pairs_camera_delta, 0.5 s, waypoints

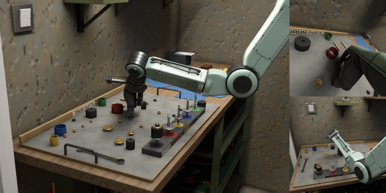R -55 72 1378, -2 95 31, -6 -31 95, 14, tips 23 32 129, 24 79 130, 8 53 81, -13 49 72. Base. Camera 514, 1 -95 -31

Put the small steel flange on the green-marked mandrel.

position x=+21 y=-30 z=-6 rotation rx=+0.0 ry=-0.7 rz=-0.3 grip=-14 thumb thumb_x=+0 thumb_y=+2 thumb_z=-1 index index_x=+0 index_y=-5 index_z=-1 middle middle_x=+0 middle_y=+0 middle_z=-1 ring ring_x=+0 ring_y=+1 ring_z=-2 | base forward=+0 left=+0 turn_left=+0.0
